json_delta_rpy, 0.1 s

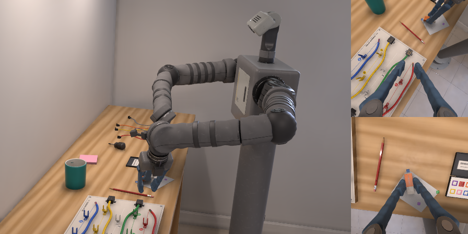R 484 156 33, 19 1 -98, 8 -100 0, 20. L 496 423 119, 11 -45 -88, -97 -24 0, 28. Camera 588 1761 798, -12 -95 -31, -99 10 8

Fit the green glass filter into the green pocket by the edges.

{"right": {"position": {"x": -2.5, "y": -13.6, "z": 7.0}, "rotation": {"roll": 0.2, "pitch": -0.4, "yaw": 2.4}, "grip": 0.09}, "left": {"position": {"x": -3.2, "y": -22.6, "z": -3.3}, "rotation": {"roll": 0.0, "pitch": 0.0, "yaw": -0.5}}}
